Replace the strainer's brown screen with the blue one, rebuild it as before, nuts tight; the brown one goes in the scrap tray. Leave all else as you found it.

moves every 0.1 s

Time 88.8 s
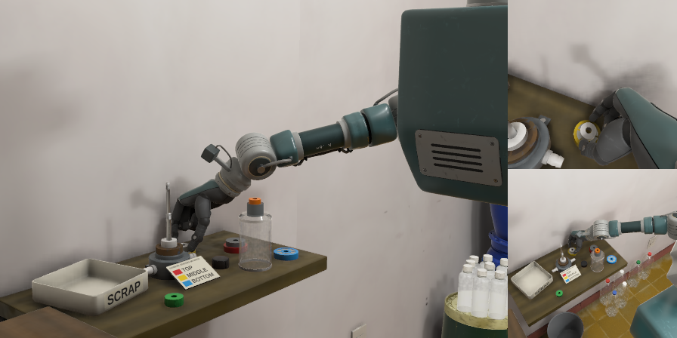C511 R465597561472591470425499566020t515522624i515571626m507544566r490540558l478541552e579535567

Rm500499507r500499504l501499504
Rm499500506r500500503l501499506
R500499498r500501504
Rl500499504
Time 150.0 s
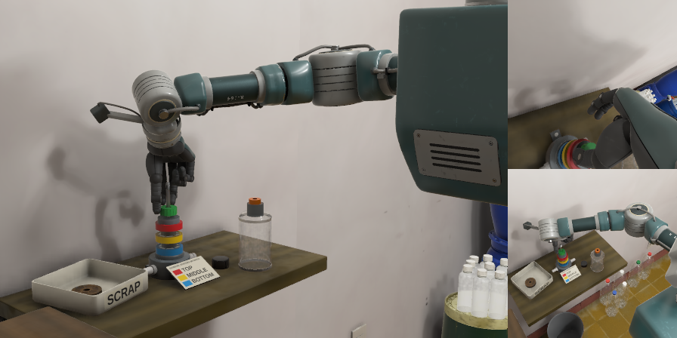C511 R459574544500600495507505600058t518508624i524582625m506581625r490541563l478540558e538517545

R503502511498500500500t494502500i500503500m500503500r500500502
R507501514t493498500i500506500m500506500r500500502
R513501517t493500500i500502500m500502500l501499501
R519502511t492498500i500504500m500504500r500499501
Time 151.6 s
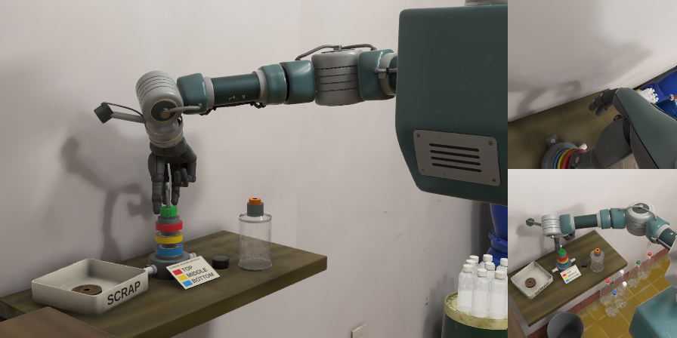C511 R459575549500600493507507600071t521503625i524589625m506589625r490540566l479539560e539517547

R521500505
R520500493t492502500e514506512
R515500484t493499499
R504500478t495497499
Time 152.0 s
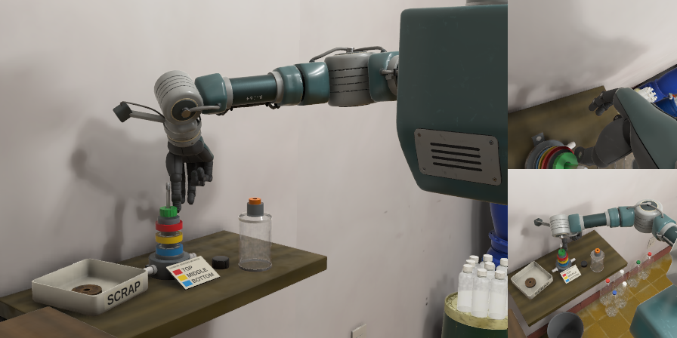C511 R467574549500600493507507600063t516511625i524589625m506589625r490540566l479539560e545518552

R495501478t496493499
R486500483t499492500
R481500492t502492500
R480499503t506495500
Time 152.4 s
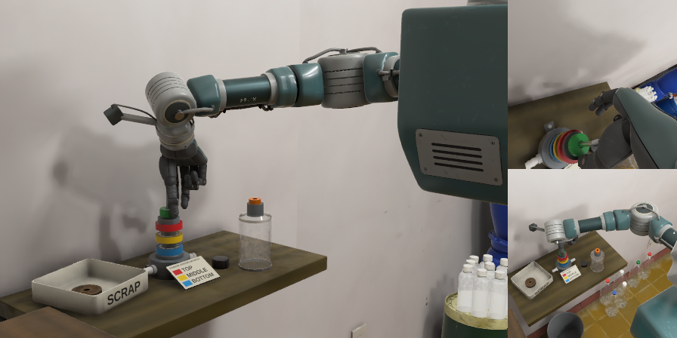C511 R463575542500600493506507600071t508503624i524589625m506589625r490540566l479539560e540518547

R484499513t507499500
R493499519t507502501
R503499521t504504501
R514499517t501505501
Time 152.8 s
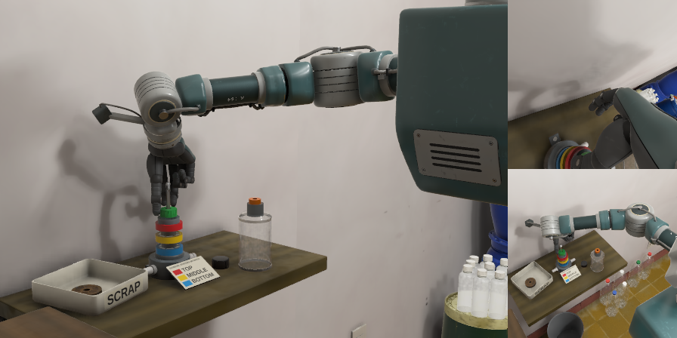C511 R459575548500600493507507600076t519498624i524589625m506589625r490540566l479539560e539518546

R520500510t498507500
R522500499t493506500
R520501489
R511501480t491499500
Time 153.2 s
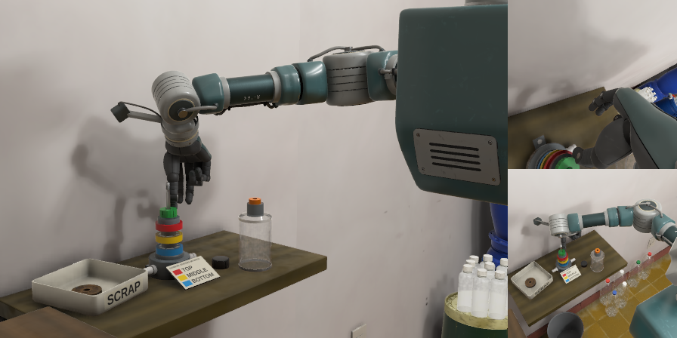C511 R466575550499600494508506600064t518510625i524589625m506589625r490540566l479539560e545517552

R501501476t493496499
R490501478t496494499
R484500484t499493500
R487500491t504493500
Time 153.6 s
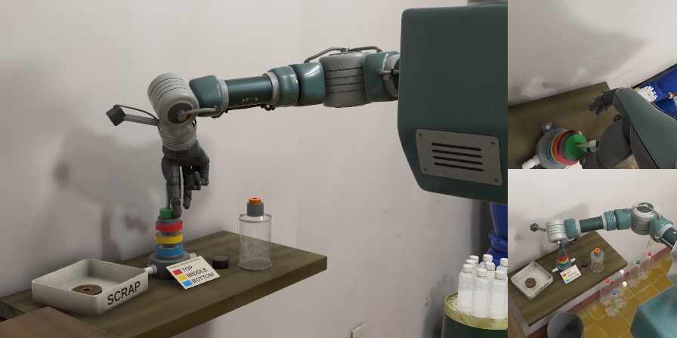C511 R464575543500600494507506600069t507505623i524589625m506589625r490540566l479539560e541518548

Rt507496501
Rt507498501
Rt506500501
Rt502502500
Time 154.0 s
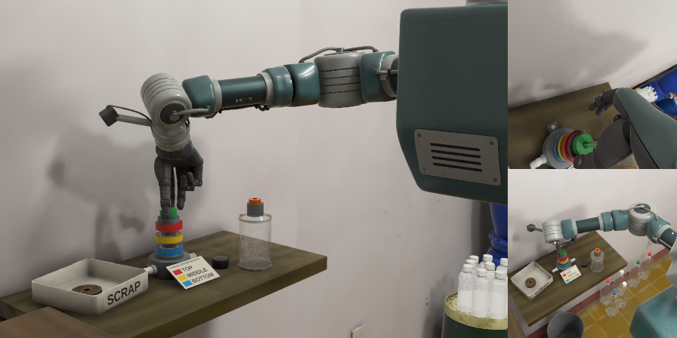C511 R463575542500600493507507600073t515501624i524589625m506589625r490540566l479539560e540518547

Rt500503500
Rt500504500
R501500499
Rt500504500
hold
R501499500t500504500
hold
R500499501t500504500
R498499502t500505500
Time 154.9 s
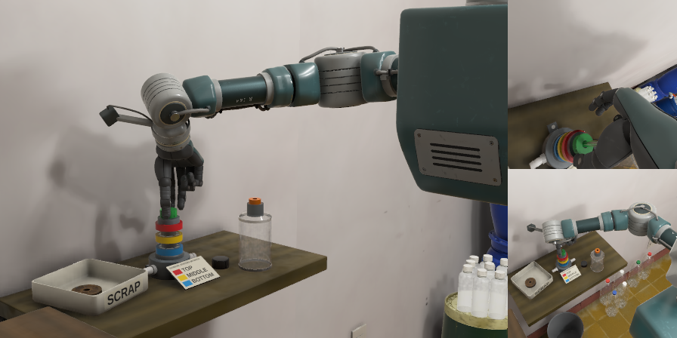C511 R463575542500600493507507600072t515502624i524589625m506589625r490540566l479539560e540518547

R496499503
R496499504t500507501
R496499505
R497499506t501508501
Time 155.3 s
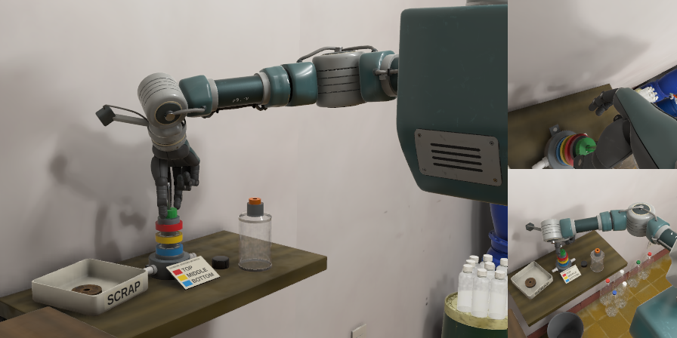C511 R461575543500600493506507600074t514500624i524589625m506589625r490540566l479539560e539518546

R497499507t502510501
R498500508t501511501
R499500508t500512500
R501500508t498512500
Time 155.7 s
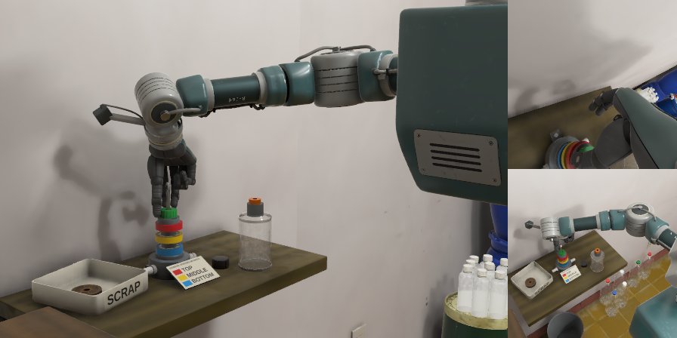C511 R459575545500600493507507600070t519505625i524589625m506589625r490540566l479539560e538517545

R502499507t496511500
R504499506t494507500
R504500505t493503500
R504500505t492500500
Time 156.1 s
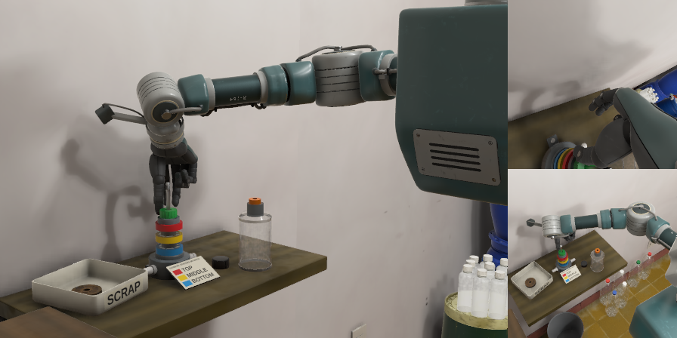C511 R459575548500600493507507600062t519512625i524589625m506589625r490540566l479539560e539517546

R505500505t491498500
R506500504t491496499
R506500502t492494499
R506500501t495493499
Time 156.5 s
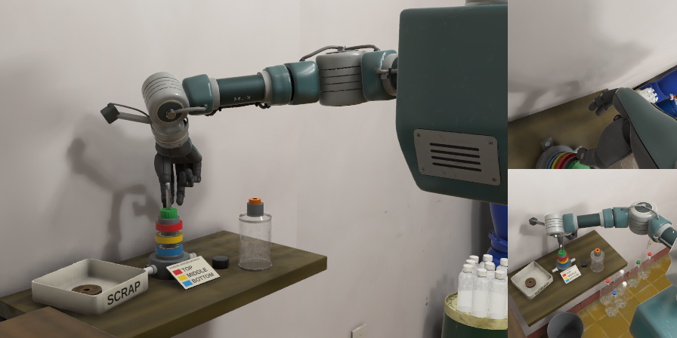C511 R461575551500600493507507600063t513511624i524589625m506589625r490540566l479539560e541517548

R506500500t496492499
R507500499t498491499
R507500498t498492499
R506500497t499491500
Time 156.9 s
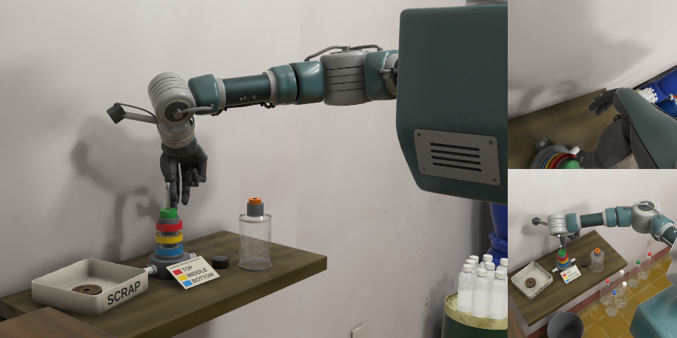C511 R464575551500600494507506600067t512508624i524589625m506589625r490540566l479539560e543517550

R506500496t500491500
R506500494t500491500
R505500492
R505500491t497490499
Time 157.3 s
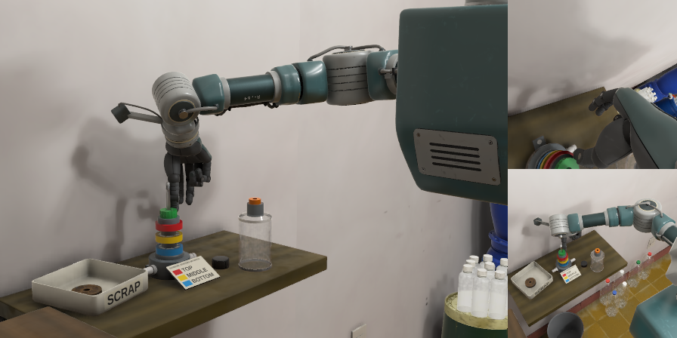C511 R466575551499600494508506600065t518509625i524589625m506589625r490540566l479539560e544517551

R505501490499499500500t495488498
R504501489t494487498
R501500490t497487498
R499500491t501492499e497504497
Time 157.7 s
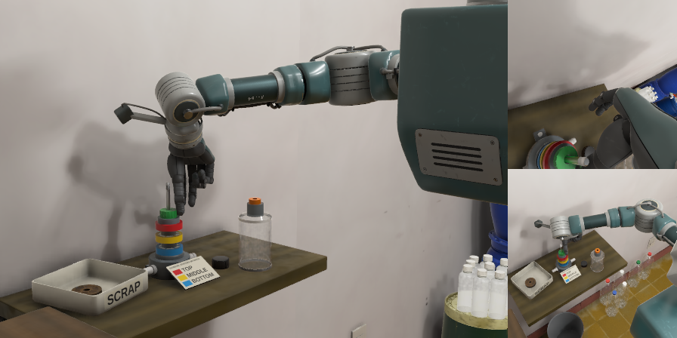C511 R467575548500600493507507600076t510499623i524589625m506589625r490540566l479539560e545517552

R500500492e498504498
R500500492t504498500e497505497
R498499493t505500500e496502496
R497500493t503505501
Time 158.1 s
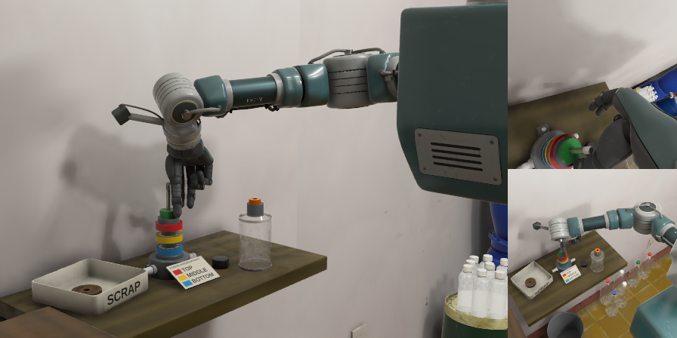C511 R467575545500600493507507600077t513497623i524589625m506589625r490540566l479539560e544519551

R497500494t503507501
R496500493t504507501
R495500494
R494500496t506504501
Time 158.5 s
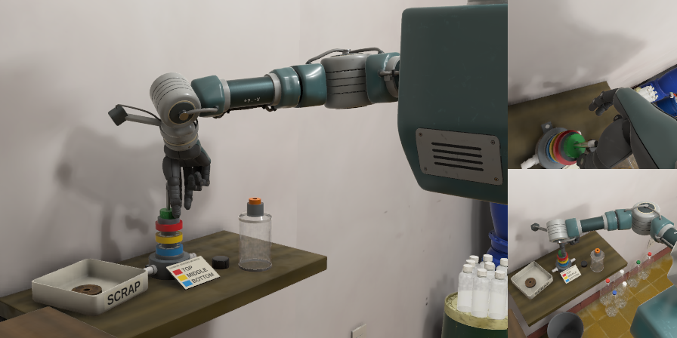C511 R466575543500600493506507600069t510505624i524589625m506589625r490540566l479539560e543519550

R493500497
R492500497t509501501
R491500498t512501501
R491500500t514500501
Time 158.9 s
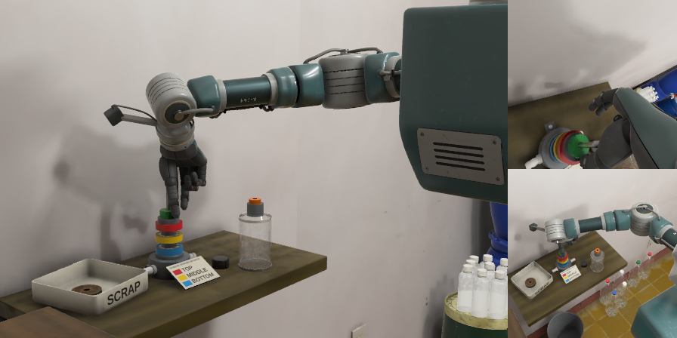C511 R464575543500600492506508600069t505505624i524589625m506589625r490540566l479539560e541519548

R490500502t517500501
R499500498500501500500t520501501
Rt522503501
Rt518505500
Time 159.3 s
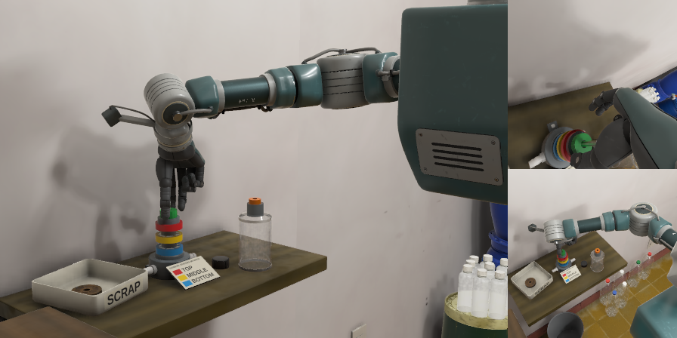C511 R463576542500600492505508600073t522501624i524589625m506589625r490540566l479539560e541519548

hold
R502498500501501500500t504505500
hold
R497498498502501500500t491504501i500499500
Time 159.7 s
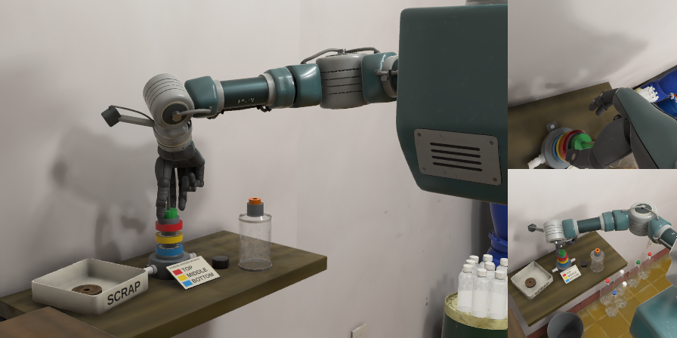C511 R463575542500600493506507600071t528503624i524589625m506589625r490540566l479539560e541518548

R486497494504501500500t489509501i500496500m500497500r500500499l500500499
R480496490505500500500t490515500i499493500m500494499r500500497l500500497
R489496487505500500500t496520499i499491500m500491499l501500497
R503498486504500500500t498515498i499492500m500491499r500500497
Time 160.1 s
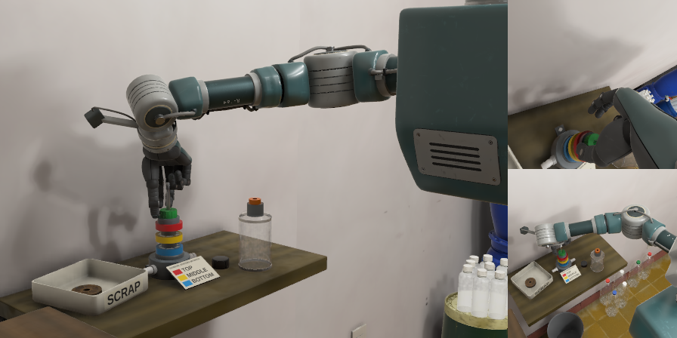C511 R458574539500600500507500600047t517520624i523581625m506582624r490540563l479539557e535517542

R514499486504500500500t498497500i501500500m500500501r500500499
R515499488504496500500t498498500i501497500m500498501r500500503l500500503
R510499492502486500500t499495501i501495500m500496501
R504500497501473499500t500498500i500495500m500495500
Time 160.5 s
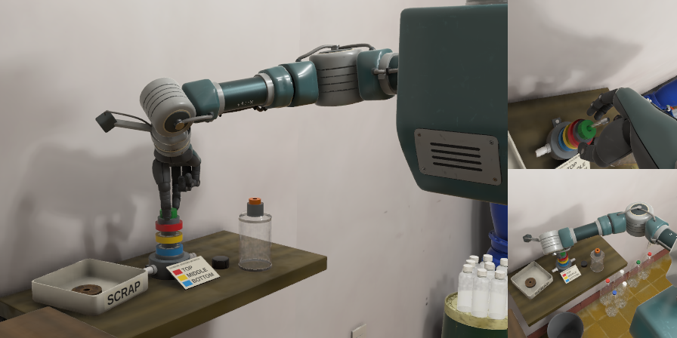C511 R462574535500600504494496600044t515518624i524576625m506578625r490540566l479539559e538517545

R501500500500458499500t500498500i500495500m500495500
R501500500499448499500t500505500i500498500m500498500e536493534
R502500499499443499500t499500500i500499500m500499500
R501499499499445500500t500502500i500499500m500499500
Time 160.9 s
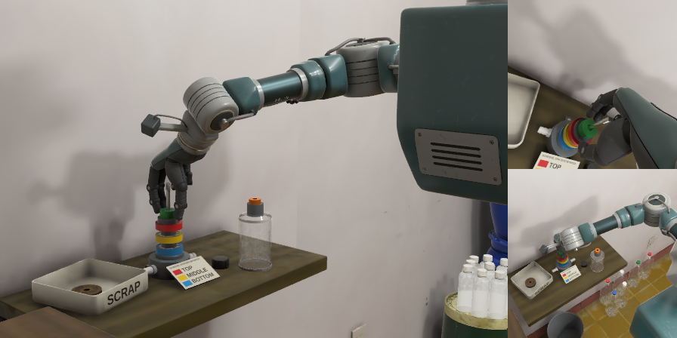C511 R463574536498600503429497570040t515519624i524574625m506575625r490540566l479539560e551513557

R500499499500453500500t501508499i499495499m500494499r500501498l500501498
R500499499500465501500t500501500i500499500m500499500r500501500l500501500
R499499498500481501500i500501500r500500501
Rl500500501
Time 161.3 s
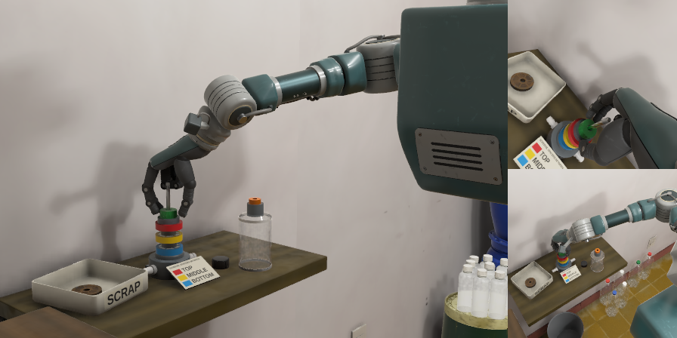C511 R463574536497600502406496535037t515521624i524572625m506573625r490540566l479540560e561512564

R500500498t500499500
hold
Rt500504500i500496500m500496500
R499501499t500509500i500491500m500491500
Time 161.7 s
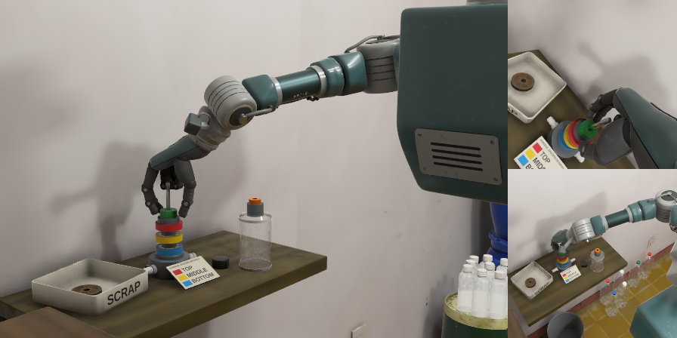C511 R463574536496600502407496536034t515522624i524571625m506572625r490540566l479540560e561512564

R498501499499500499500t500512500i500488500m500488500
R499501499499501499500t500506500i500494500m500495500
Rt501511496i499496498m500496497r500500498l500500499
R501501498501501500500t503529488i498489495m500489493r500500497l500500497
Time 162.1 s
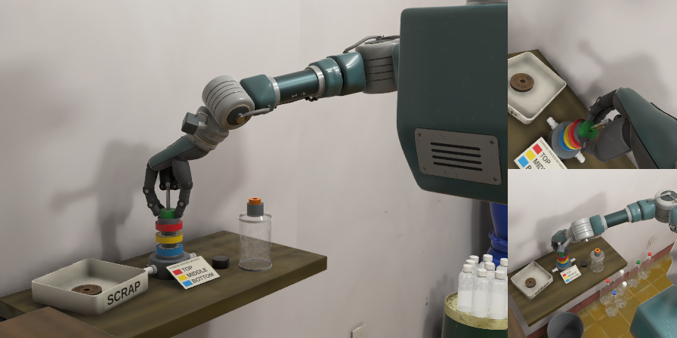C511 R462574536497600501407497536023t515528624i524566625m506567625r490540566l479540559e561512564

R500501498501501500500t506542478i497480492m499480490
R500499498500501500500i497480492r500500497l501500497
Rt505541479i497478492m499479491r500500497l501501498
R499499499l501501498
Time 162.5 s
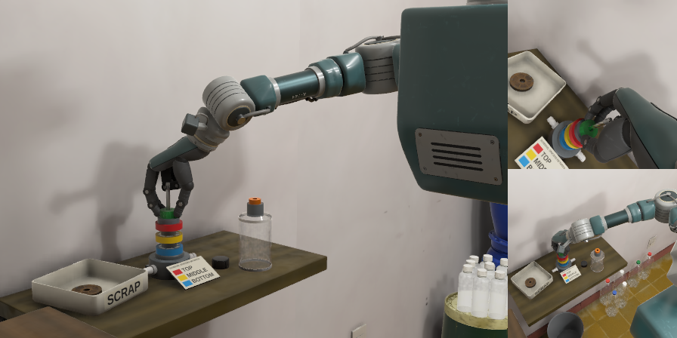C511 R462575536497600501407497538020t516530623i524565625m505566624r490540562l479540556e561512563

Rr500500497l500500498
R500499499500504500500
R500499498500514501500r500500497l500500498
R499500498501523501500
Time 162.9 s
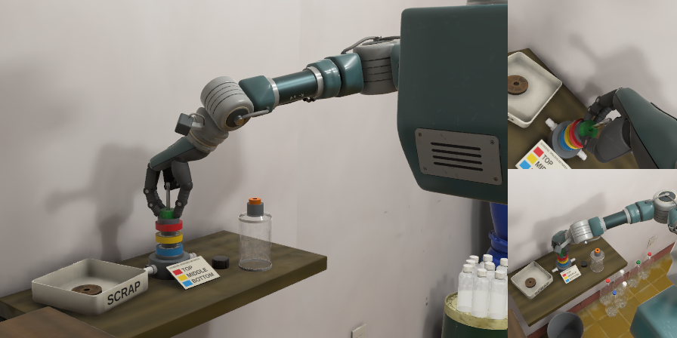C511 R462574535497600501413497549020t513530623i525564625m506566625r490540559l479540553e559513563

R499500499501526500500
R500499499500526500500m499479490r500501498l500501498
R500499500500526500500
R501499500501526500500t514540479m499477489
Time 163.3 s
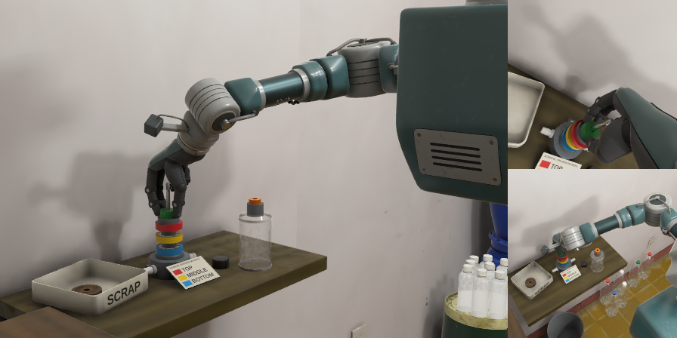C511 R462575535497600502436497577018t505531622i525561624m505567625r491541557l478541551e552514558

R501499501501526499500t517540479i495483493r499502499l500501499
R502499501500524499500
R502499501500519500500t520541479
R502499499500497500500
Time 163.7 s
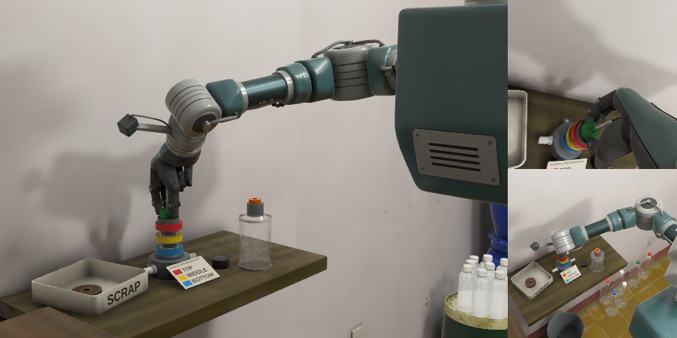C511 R461575535498600503459497591018t505531623i523561624m505567625r490542556l478542551e545515553

R502499499t521541478r500501500
hold
Rt519542477i497480491
hold
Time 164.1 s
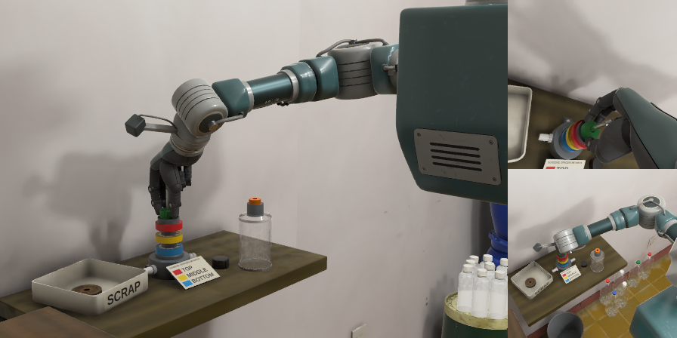C511 R461575535498600502450497587019t508531623i523562625m504566625r490543556l478542551e547514554

R502499500500500500500t516533486i498485494m501482492
R503498501500497500500t506512497i499495498m500494498
R503497502500493500500t500499500i499501500m499500500
R503497502500491500500t499499500i499501500m499501500
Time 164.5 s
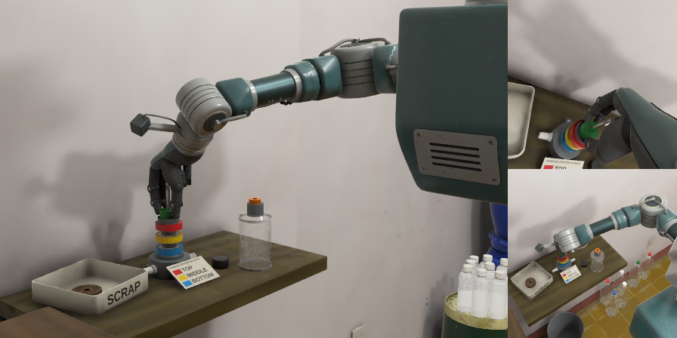C511 R462574535498600502444497583023t508528623i524564625m504567625r490543556l478542551e548514555

R503497502500492500500t499499500i499501500m499502500
R502497501501495500500t500499500i499502500m500502500
Rt501494500i499505500m500506500r500499501l500499501
R501499499500499500500t504491500i499509500m501507500r500500503
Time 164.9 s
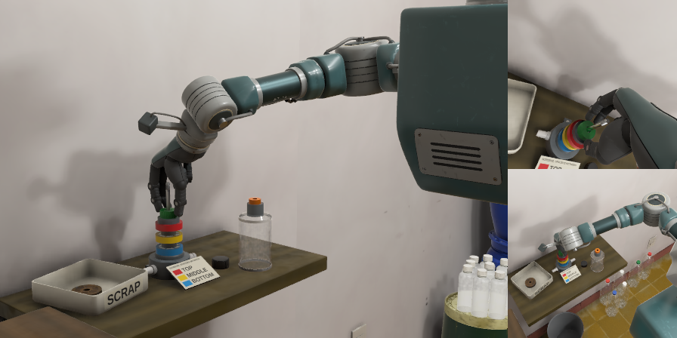C511 R462574536497600503440496580031t508524624i523569625m504571625r490542557l478542551e550513557

Rt506493500i500508500m502504500r500498506l501498505
Rt505497500i501503500m502500500r500499504l501499503
R500499499t503500501r500497504l501499506
R500491499r500498504l500499504
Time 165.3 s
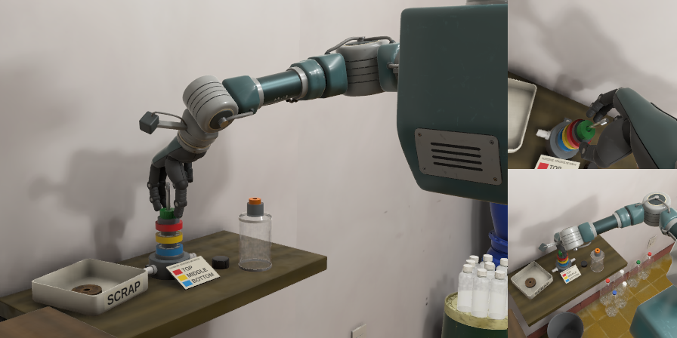C511 R462573536497600502439497579039t514520624i524574625m506573625r490540562l479540556e551513557

R500480499t501499500i500501500m500502500l500499504
R499466498t501499500l500500502
R500456498r500501501
R502450499r500501501
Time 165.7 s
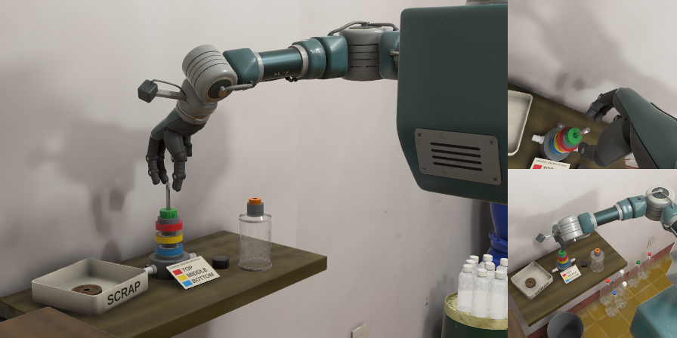C511 R462559536497600502439497579041t515519624i524575625m506575625r490540565l478539559e551506558

R506453500500498499500
R520473503500492499500
R535497506500486499500
R546512510500483500500
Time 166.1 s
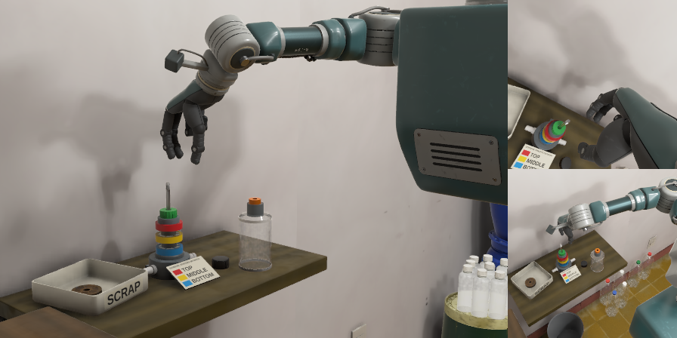C511 R472551538498600502429497570042t515519624i524575625m506575625r490540566l478539559e560500563

R548515510499482500500
R548515510499482500500
R546515508500482499500
R541516507500483499500
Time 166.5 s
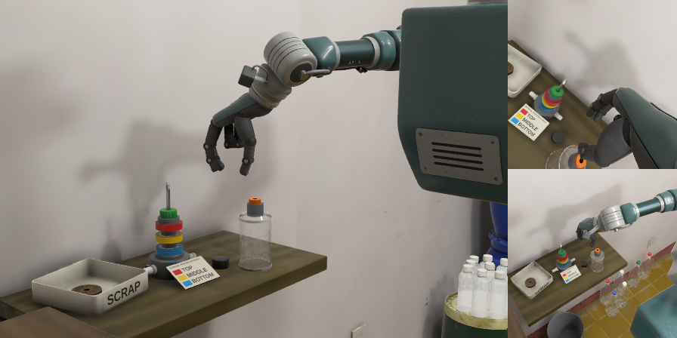C511 R490556543497600501415497553042t515519624i524575625m506575625r490540566l478539559e584504572

R533515506500484500500
R522515504500488500500
R513515502500492499500
R505510499500496499500
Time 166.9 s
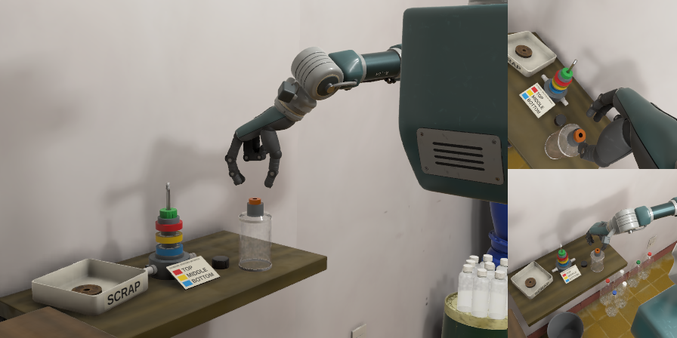C511 R500563545497600501407497536042t515519624i524575625m506575625r490540566l478539559e598508574

hold
hold
R500499499500500500500
hold
hold
